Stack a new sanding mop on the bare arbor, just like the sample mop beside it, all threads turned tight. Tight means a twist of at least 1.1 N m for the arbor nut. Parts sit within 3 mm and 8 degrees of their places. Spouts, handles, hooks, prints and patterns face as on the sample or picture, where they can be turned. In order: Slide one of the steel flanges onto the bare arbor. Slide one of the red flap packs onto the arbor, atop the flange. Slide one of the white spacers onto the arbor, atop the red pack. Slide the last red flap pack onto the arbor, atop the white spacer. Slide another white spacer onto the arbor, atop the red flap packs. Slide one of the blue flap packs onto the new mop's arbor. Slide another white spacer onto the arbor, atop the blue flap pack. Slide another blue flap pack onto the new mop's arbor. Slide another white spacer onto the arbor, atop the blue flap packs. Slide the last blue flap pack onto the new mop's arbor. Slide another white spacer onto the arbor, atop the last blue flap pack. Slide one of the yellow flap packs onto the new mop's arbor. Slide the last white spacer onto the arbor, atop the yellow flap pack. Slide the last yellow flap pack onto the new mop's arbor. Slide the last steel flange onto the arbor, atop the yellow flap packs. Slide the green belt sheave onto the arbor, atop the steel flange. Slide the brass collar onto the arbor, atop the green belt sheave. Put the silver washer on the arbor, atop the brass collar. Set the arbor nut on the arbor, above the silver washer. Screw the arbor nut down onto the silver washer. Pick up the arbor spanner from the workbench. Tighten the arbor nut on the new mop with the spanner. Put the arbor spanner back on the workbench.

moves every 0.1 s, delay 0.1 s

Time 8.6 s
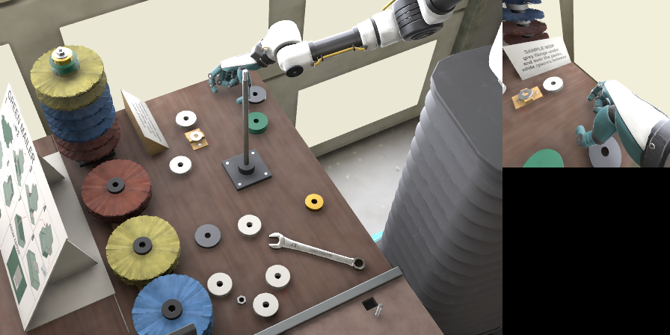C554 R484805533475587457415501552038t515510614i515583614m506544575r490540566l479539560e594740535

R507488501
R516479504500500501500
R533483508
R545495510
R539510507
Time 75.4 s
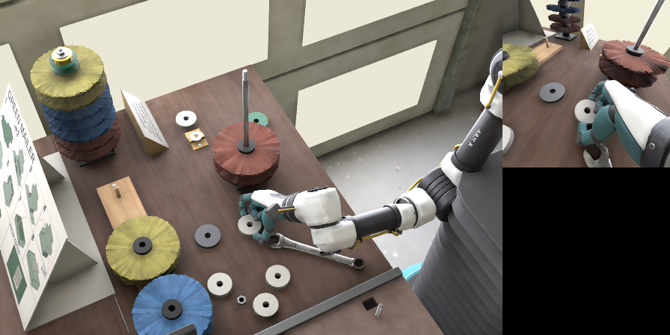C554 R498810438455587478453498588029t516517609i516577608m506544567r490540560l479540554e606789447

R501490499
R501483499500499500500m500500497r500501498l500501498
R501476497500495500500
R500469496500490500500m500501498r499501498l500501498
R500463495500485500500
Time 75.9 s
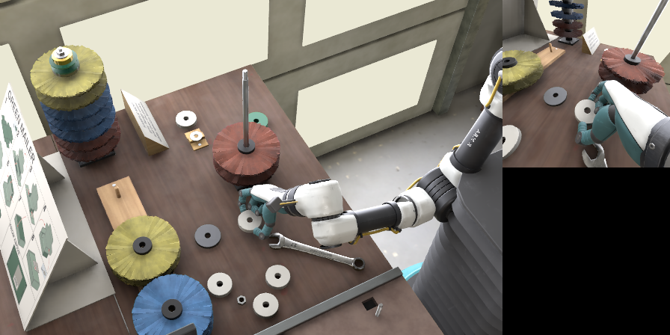C554 R498801437457587475447498585029t516517609i516577608m506544563r490541557l479541552e605789446

R499458496500482500500
R499455498500481500500r500502499
R498454501500481500500
R496452504500481500500
R496452507500481500500
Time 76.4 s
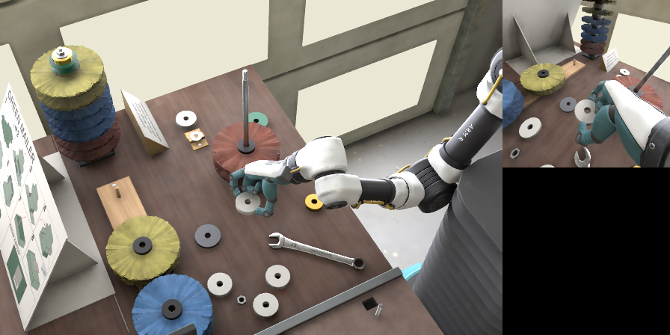C554 R497781436466587463425498566029t516517609i516577608m506545563r490543555l478542551e597787451

R496453508500481500500
R497454508500482500500
R497457507500483500500
R498459507500484500500
R498461508500485500500
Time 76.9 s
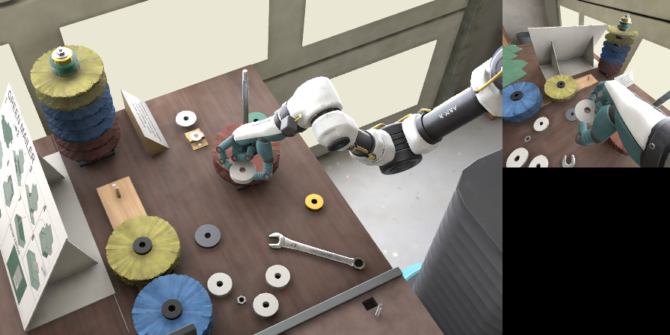C554 R494757440481587454407498536029t516517609i516577608m506545563r490543555l478542551e577776474

R498462509500485500500
R498463510499486500500
R499464511499486500500
R499464512500485500500
R499466514500485500500
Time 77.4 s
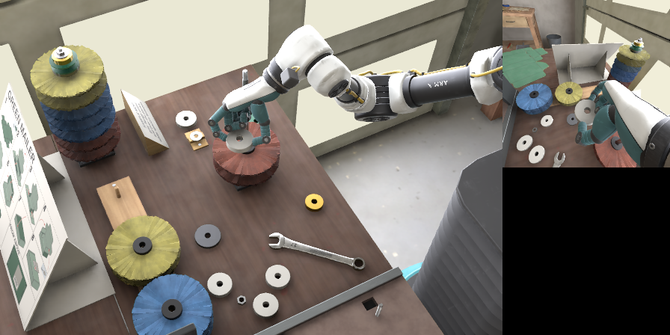C554 R494739446494587451401499510029t516517609i516577608m506545563r490543555l478542551e567758496

R499468517499485500500
R500471521499484500500
R501472525499484500500
R502473528500483500500
R503475531500482500500
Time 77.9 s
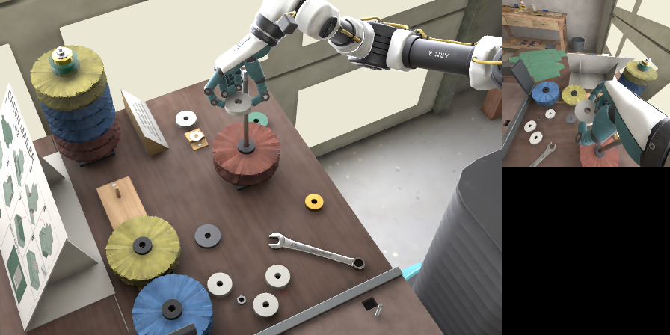C554 R494725458508587451402499482029t516517609i516577608m506545563r490543555l478542551e568737514

R505479533499481500500
R506485533499480500500
R506492530500480500500
R505499524500481500500
R505505516500483500500
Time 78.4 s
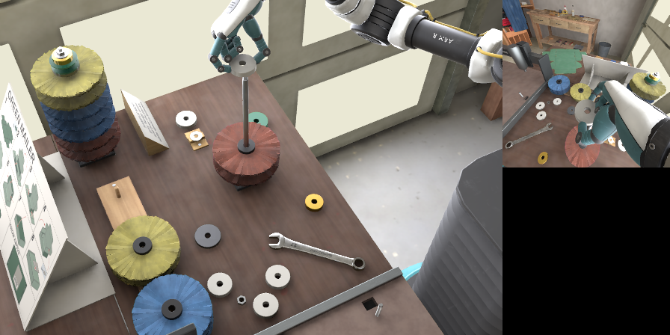C554 R496719474524586456414499450029t516517609i516577608m506545563r490543555l478542551e567728518

R504510508500487501500
R503509503500492501500
R502504501
hold
hold
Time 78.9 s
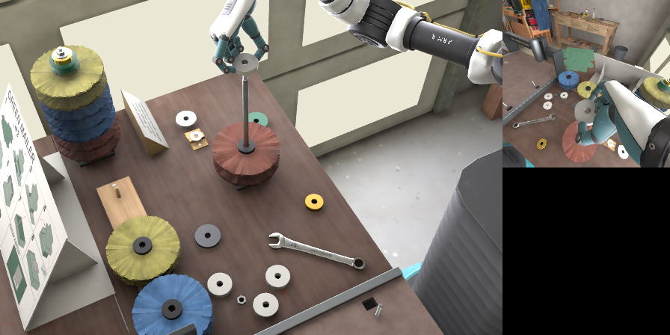C554 R497723477529587459421498439029t516517609i516577608m506545563r490543555l478542551e567728517

hold
R502502498501500500500
R502506498
R502509499
R502509500
R502512500
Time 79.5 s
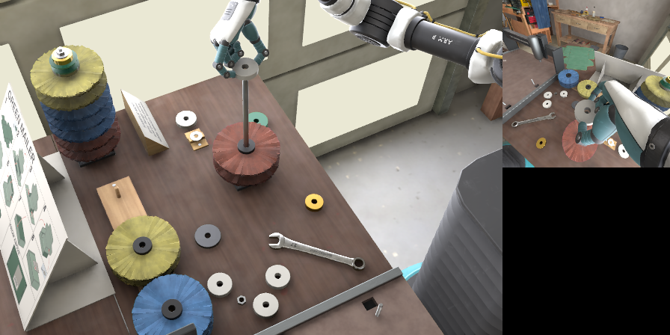C554 R497726476529587460421499439029t516517609i516577608m506545563r490543555l478542551e568729518

R501516499
R501518499
R502519499
R502527499
R502535500
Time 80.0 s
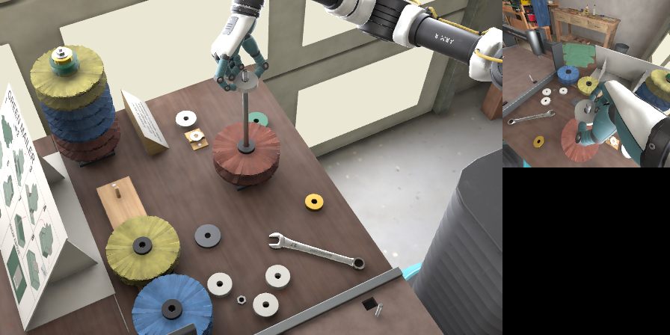C554 R497738476529587460421499439029t516517609i516577608m506545563r490543555l478542551e574729523

R501541500
R501544500t502511497i501491498
R501547499
R502547500500500500500
R502548500
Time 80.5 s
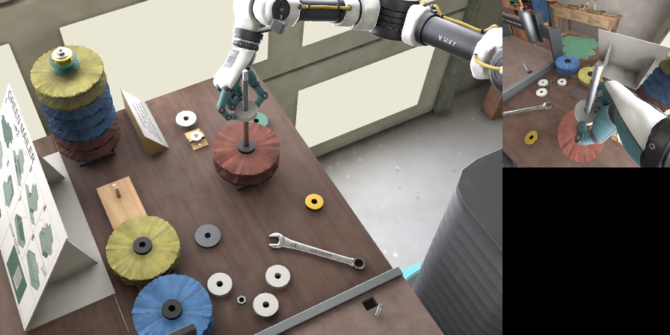C554 R497759476530587460421499439029t517517608i516577609m506545563r490543555l478542551e578732526

R501546500
R501541499
R502534499
R502525499
R502516500t500508498i501492498
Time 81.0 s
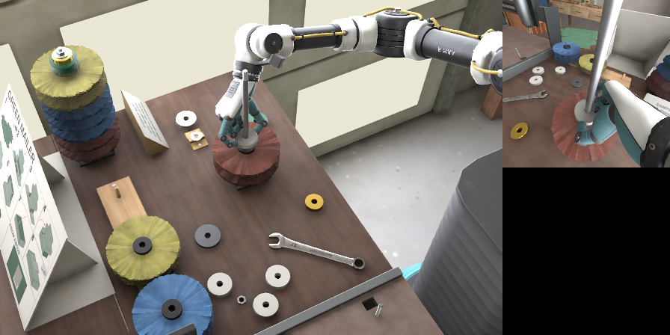C554 R497783476530587460421499439029t517517608i516577609m506545563r490543555l478542551e581744523

R501506500t500503500i500497500
Rt500499502i500501502
R502498499t500498503i500503505
R502498499i500502504
Rt500499502
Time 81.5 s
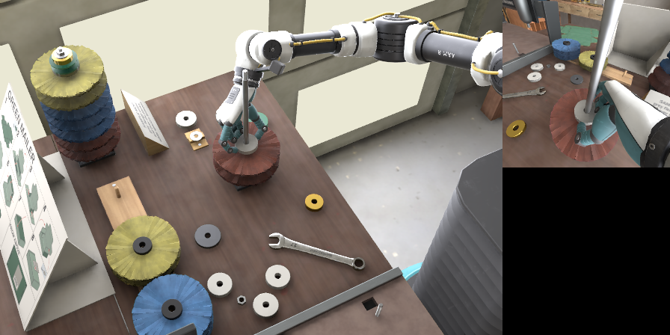C554 R497785476530587460421499439033t517515611i516580613m506545563r490543555l478542551e581745522

Rt500499502m500500501r500499501l500500501
Rt499498501i500501500m500499505r500498504l500499504
Rm500498507l500499503
Rt498498500i499502500m500498508r500498506l501498505
Rm500500506r500500504l500500503
Rm500501504r500500503l500500503
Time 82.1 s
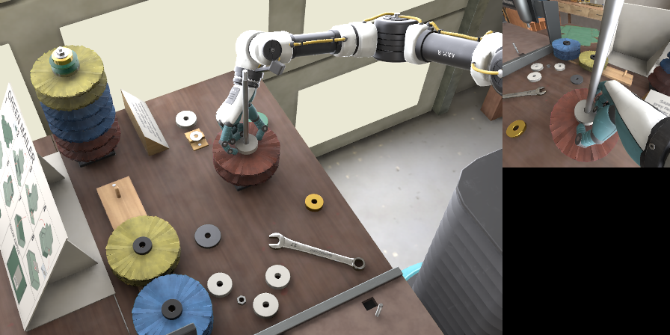C554 R497785476530587460421499439035t515512612i515582613m506543571r490541562l478540556e581745522

R498494504m500501503r500500502l500500502
R492487512r500500502
R486479516500501500500t501505494i501495494r500499503l501499502
R482475516501503500500l501499502
R477468509502505500500t501503497i501497497
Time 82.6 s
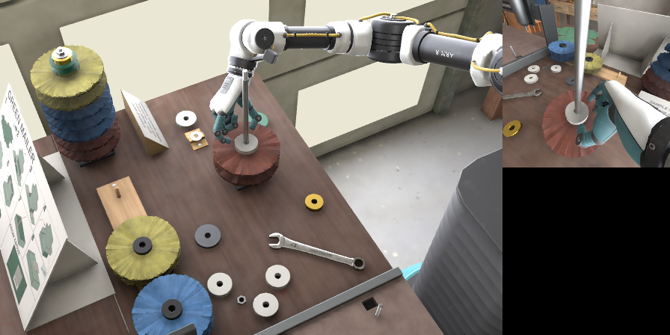C554 R491778482529587459420499440030t516516608i516578609m506544574r490540565l479539559e576744519

R473461497502507501500t500502499i500498499m500500499
R473457483502508501500t500500499i500500499m499500500
R477457472502508501500m499500500
R482459464503509500500m500500501
R487461457503509500500
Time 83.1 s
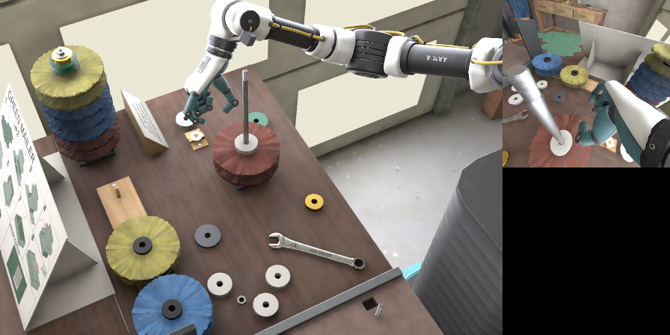C554 R479760475523588459413500450028t516517607i516577607m506544574r490540566l479539560e565743508

R492466452502509501500
R495472449502510501500
R495481447501510501500
R494490445500510501500
R492500444499509500500
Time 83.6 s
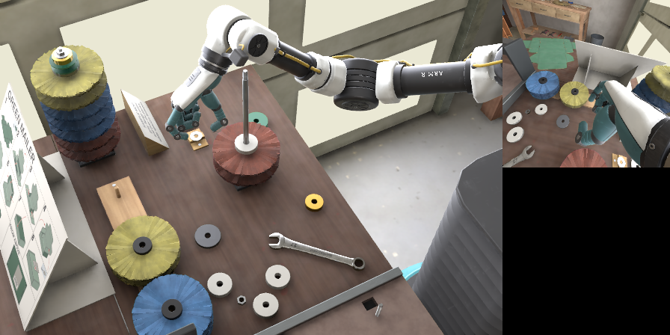C554 R473747447515590458405501468029t516517607i516577607m506544575r490540566l479539560e556748482

R491508445498509500500
R491514446498509500500
R492519447498509501500
R492521448498509501500
R492523449498510501500
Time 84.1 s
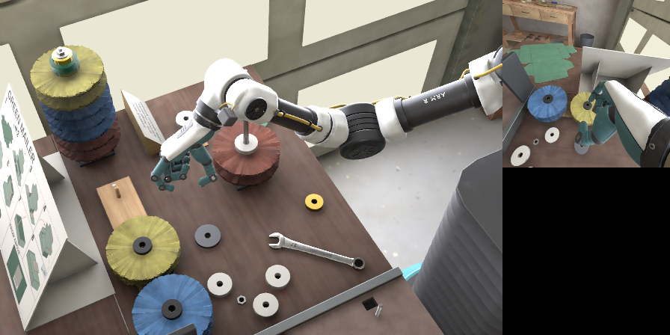C554 R468755419508588453401500484029t516517607i516577607m506544575r490540566l479539560e556754457

R492524450499510501500
R493526450499510501500
R493528451499510501500
R494530452499511501500
R495532455500512501500
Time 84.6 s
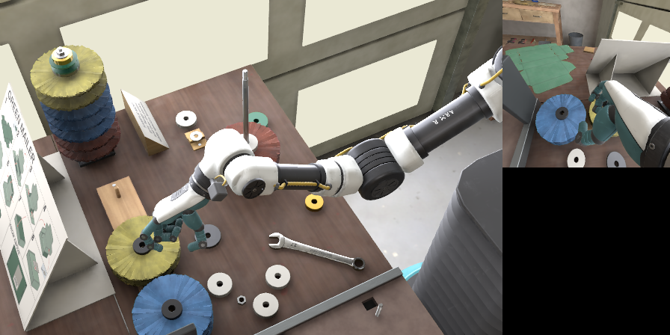C554 R463768396500587450400499500029t516517607i516577607m506544575r490540566l479539560e561756439

R495535458500513501500
R497535467500512501500
R499531480500511501500
R500522492500508501500
R501510498
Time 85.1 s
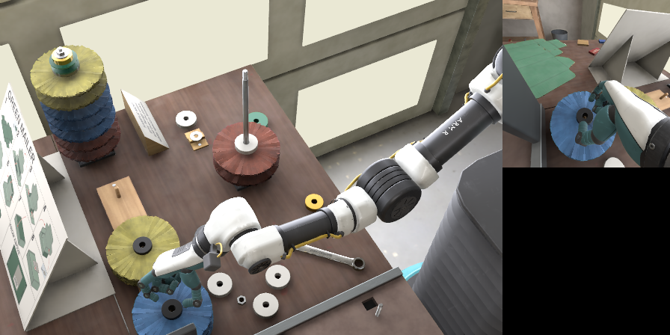C554 R461786379488587452402498521029t516517607i516577607m506544575r490540566l479539560e567753424

R501501500
hold
hold
R502502500
R502506500
R502509500
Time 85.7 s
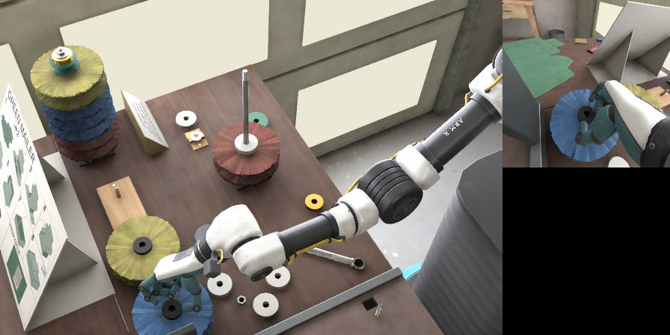C554 R461788379488587452402498521029t516517607i516577607m506544575r490540566l479539560e567754424

R501507500
R501504500
hold
hold
Rt500505500i500495500
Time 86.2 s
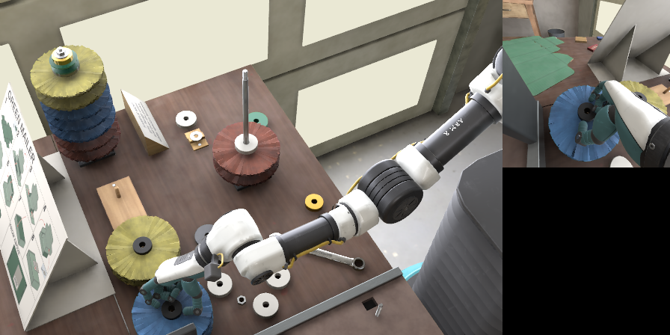C554 R461791379488587452402498521028t516517606i516577607m506544575r490540566l479539560e567754424

hold
hold
Rt500503500i500500501
Ri500501500
hold
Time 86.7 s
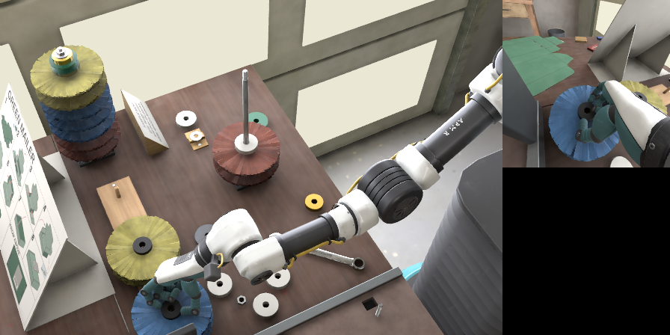C554 R461791379488587452402498521022t517522606i516574608m506544575r490540566l479539560e567754424

Rt499499500i500497499m500500499
Rt499504499i501491498m500500497r500501498l500501498
Rt500510497i502487496r500500497l501500497
Rt500512497i502487496m500500497
Rt501515496i502486496m500500497r500500497l501500497
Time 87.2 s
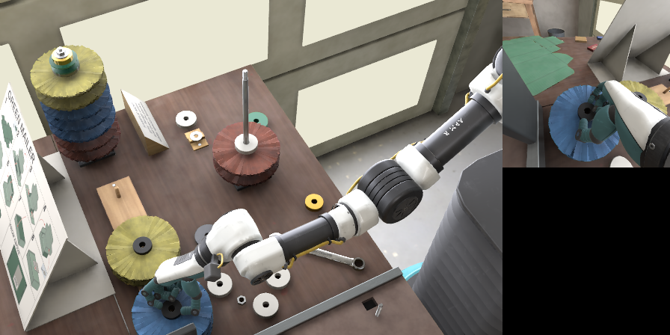C554 R461791379488587452402498521021t517522606i517572607m506544572r490540564l479539557e567754424

Rm500500497r500500497
Ri502486495m500500497l500500498
Rt500515495m500500497r500500497l500500498
hold
Rm500500497r500501497l500501498
R502496500
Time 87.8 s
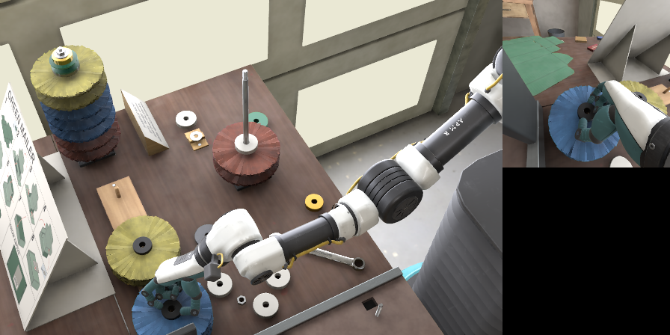C554 R461791379488587452402498521020t518522607i517571608m506544567r491540559l479539554e567754424

R502491500m500500497l500501498
R501482499499499500500t499513495i502488495r499501498
R501472500t499508496i501492497m500501498
R502463506500496500500t499507497i501494498l500501499
R504456515500491500500m500501499r500502499
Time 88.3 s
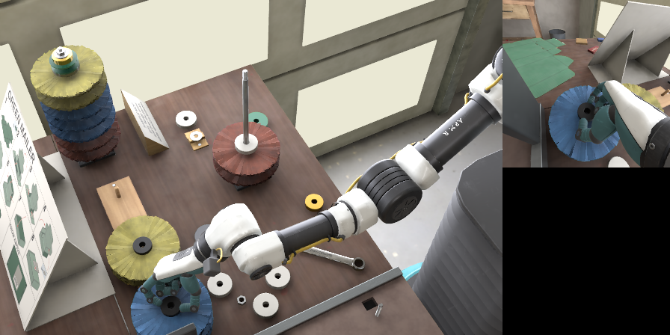C554 R461784379489586451402499520021t517522607i517571608m506544563r490541556l479541551e566753425

R505454525500487500500i501493498
R508456532500487500500
R511458536500487500500t501509497i502491497
R513460538500488500500t501511496i502490496
R513461541500488500500t501512496i502489496
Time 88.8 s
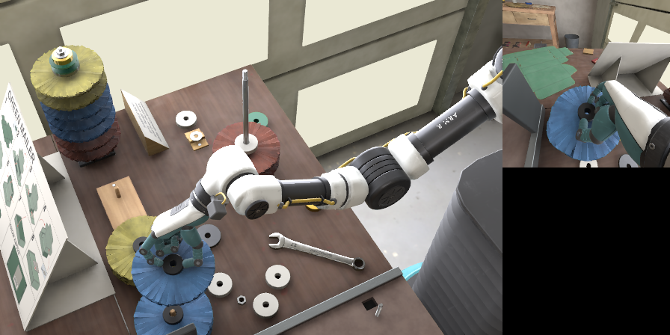C554 R464764392498586450400498502021t517522607i517571608m506545563r490543556l478542551e562754434

R514463541500489500500t501513495i502487495
R514464542500489500500t501515495i502486494
R515464542500489500500
R515465542500489499500
R515465543500490499500
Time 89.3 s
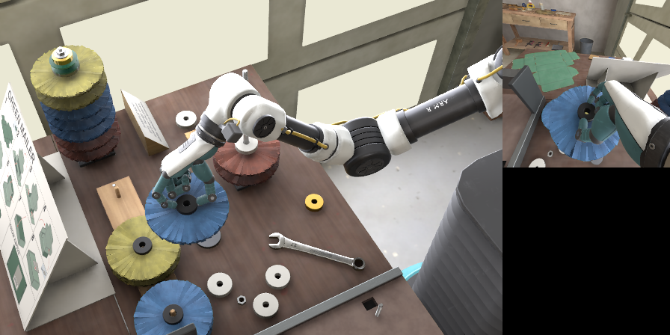C554 R471746413507587450402498482021t517522607i517571608m506545563r490543556l478542551e556752453

R516465543500490500500
R517466543500490500500
R517467543500490500500
R517468543500491499500
R518470543500491499500t501513495i502488495
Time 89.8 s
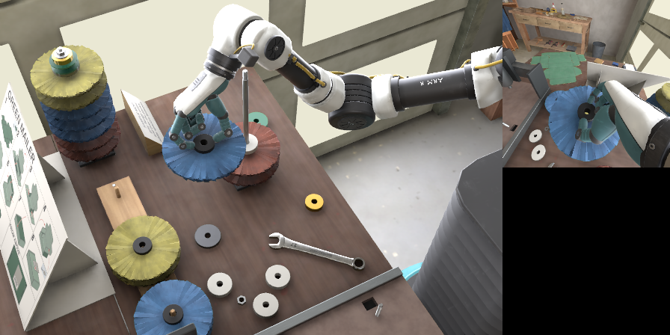C554 R480727438517587453407498463021t517522607i517571608m506545563r490543556l478542551e551741480

R520471544500491500500t501514495i502487495
R521473546500491500500t500510497i501491497
R522476546500492500500t500511496i502490496
R522482546500492500500t500513496i502488496
R523488547500491500500t500509497i501492498
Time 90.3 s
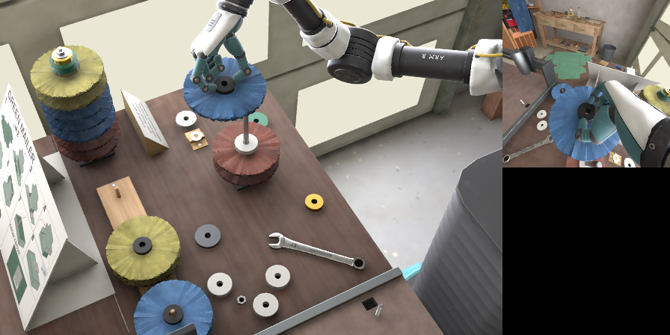C554 R489715459523587456413498450021t518522607i517571608m506545563r490543556l478542551e554732497

R520499539500491500500t500507497i501494498
R514512526500492499500
R508516511500495499500
R503509503t500507498
hold
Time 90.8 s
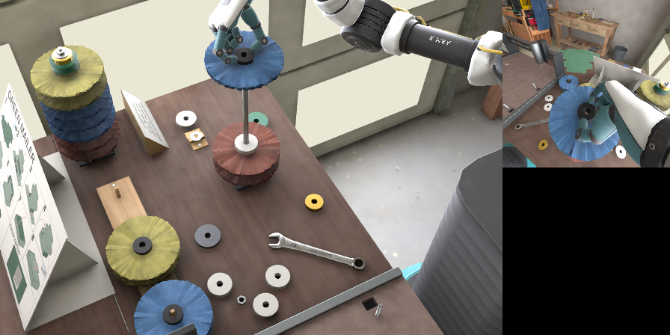C554 R497718477530587460421499439021t518522606i517571608m506545563r490543556l478542551e563727513

hold
hold
R503502500
R503506500499500501500
R502508499
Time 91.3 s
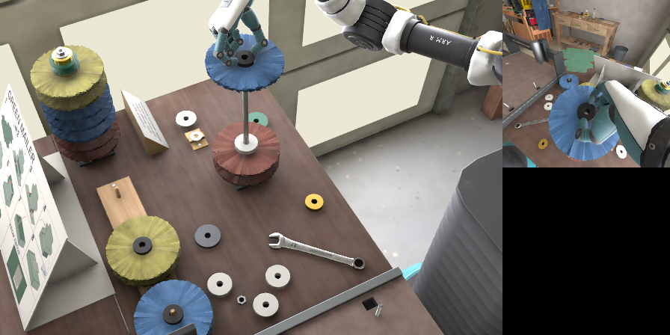C554 R497719477530587460421498439020t517523606i517571608m506545563r490543556l478542551e565727515

R502508499
R502511499
R502514499
R501516500
R501518500
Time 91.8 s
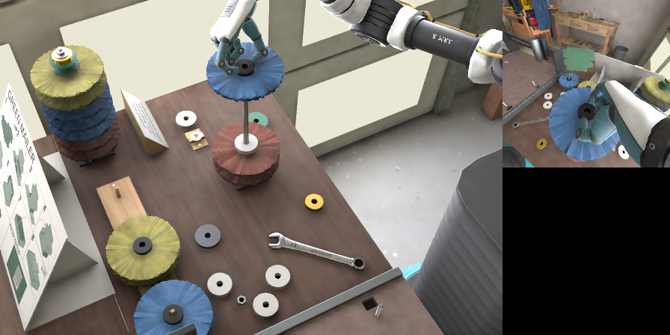C554 R497726476529586459421498439020t517523606i517571608m506545563r490543556l478542551e569728519

R501522499
R502528499
R502537499
R502543500
R501547499
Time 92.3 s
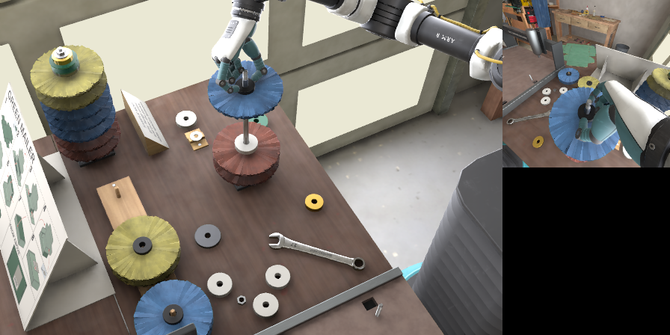C554 R497742476529586459421498439020t518523606i517571608m506545563r490543556l478542551e576729525

R501547500t501508497i501492497
R501548499t501507498i501493498
R501547499
R501541499t500507498
R502535499
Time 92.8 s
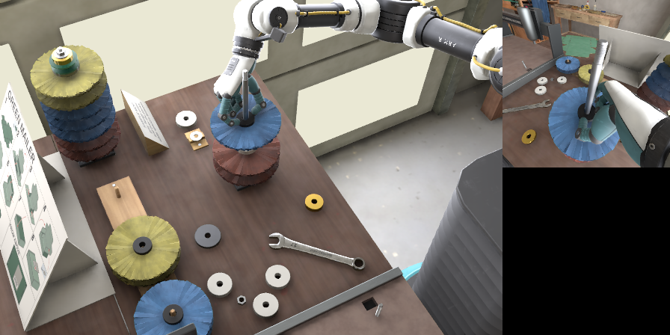C554 R497767476529586459421498439020t518523607i517571608m506545563r490543556l478542551e580737525

R502525500
R502516499t500505498i501495498
R501507499t500502499i500498499
Rt500499500i500501500
R501499500t499497500i499504500
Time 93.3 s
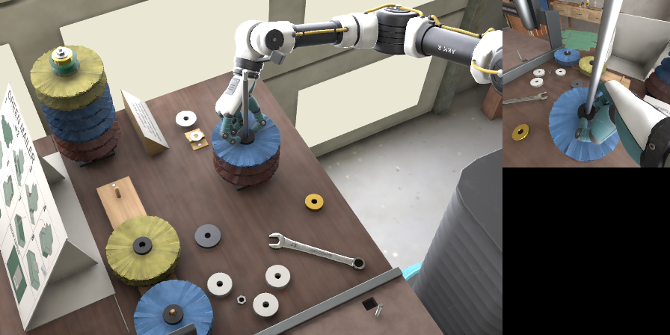C554 R497778476529586459421497439020t518523607i517571608m506545563r490543556l478542551e580741524

Rt499495501i499506501
Rt498493500i499507500m500499505r500498504l500499504
Rt499496500i500504500m500499506r500499504l500499503
Rt497498500i500501499m500500506r500498507l501498506
Rt499499500m500500506l500500503
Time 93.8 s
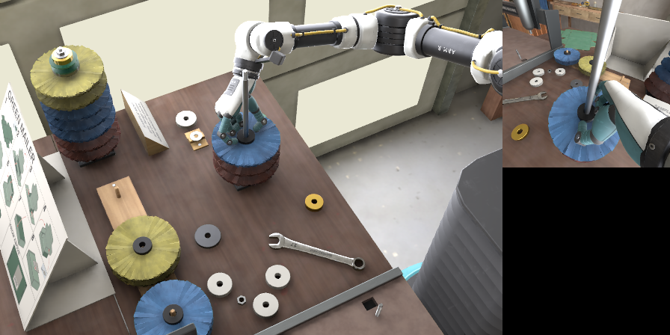C554 R497778476529586459421498439030t517516607i516578608m506544568r490542559l478541554e580741524

Rt499499500m500500505r500500504l500500503
Rm500499504r500500502l500500502
Rr500500502
Rm500500501
Rm500500501r500500502l501500501
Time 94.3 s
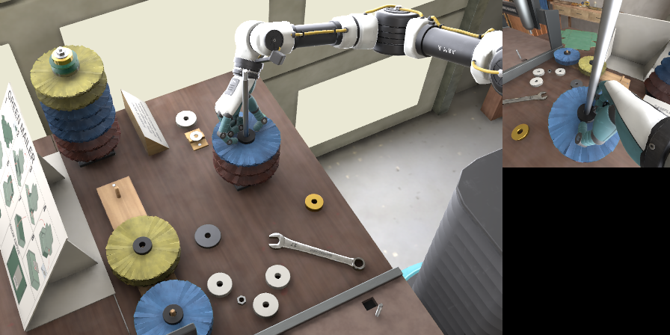C554 R497778476529586459421498439030t516516607i516577607m506543574r490541565l478540558e580741524

R498494504r500499501
R492487511
R486480516t499496504i499504506l500499501
R483477516501500500500
R479473507501501501500i499504504
